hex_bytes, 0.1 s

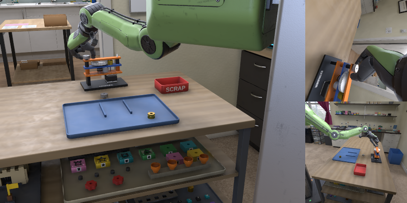R -250 261 1169, 21 72 66, -98 12 18, 19, tips 15 23 124, 15 71 125, 7 43 72, -10 40 66. Base. Camera 1245, 0 36 93, 100 1 0

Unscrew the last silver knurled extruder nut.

8008008008518C5880CCF800800800800800800800800800800800800800800800
